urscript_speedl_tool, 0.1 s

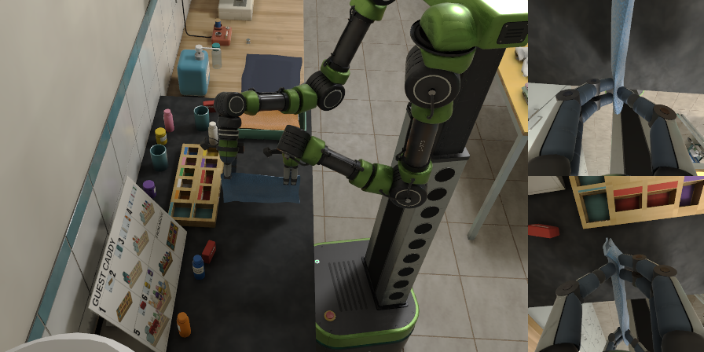R -82 1240 1127, 0 100 0, 7 0 100, 2, tips 0 -8 142, 12 11 145, -12 10 144. L 107 1241 1116, 0 100 0, 7 0 100, 2, tips 0 9 142, 12 -10 145, -12 -9 144. Base. Camera 1416, 2 74 67, 100 -2 0

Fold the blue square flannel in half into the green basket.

speedl(in_tool([0.000, 0.000, 0.000, 0.00, 0.00, 0.00]), a=5) # right
rq_move(255) # right
set_thumb([0.000, 0.000, 0.000]) # right
set_index([0.000, 0.000, 0.000]) # right
set_middle([0.000, 0.000, 0.000]) # right
speedl(in_tool([0.000, 0.000, 0.000, 0.00, 0.00, 0.00]), a=5) # left
rq_move(255) # left
set_thumb([0.000, 0.000, 0.000]) # left
set_index([0.000, 0.000, 0.000]) # left
set_middle([0.000, 0.000, 0.000]) # left
set_base([0.000, 0.000, 0.00])
